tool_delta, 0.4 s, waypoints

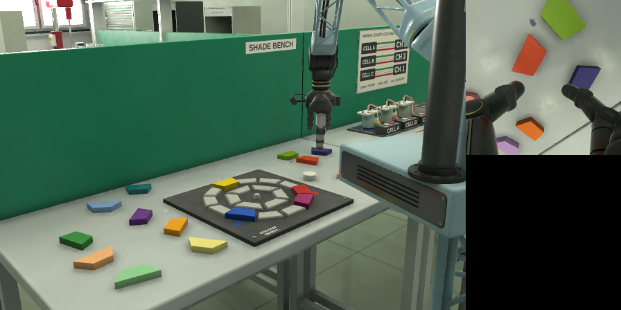R 286 433 1611, 0 100 1, 13 -1 99, 57, tips 0 -41 176, 30 125 157, 0 39 178, -30 125 157. Base. Camera 496, -1 29 96, 100 3 0

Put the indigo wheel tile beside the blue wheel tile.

R488583520499499530501t500500500i500501500m500500500r500501500 B500500500
